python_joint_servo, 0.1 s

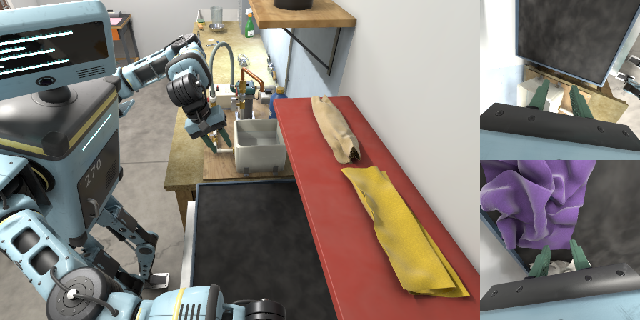R joints 99 38 -77 41 -99 81 -7, 659 -445 41, 19 2 -98, -16 99 -1, 38. L joints 127 20 -92 104 87 -92 2, 475 51 213, 41 6 -91, -90 -14 -42, 40. Torso joints 485. Base. Camera 590 -599 746, -6 74 -67, 100 9 0
right.servo_j([1.721, 0.656, -1.342, 0.707, -1.734, 1.412, -0.120])
right.gripper.move(0.038)
left.servo_j([2.222, 0.357, -1.599, 1.824, 1.518, -1.604, 0.034])
left.gripper.move(0.040)
torso.move(0.485)
base.move(0.000, 0.000, 0.000)

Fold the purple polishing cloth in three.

right.servo_j([1.712, 0.655, -1.327, 0.688, -1.733, 1.356, -0.141])
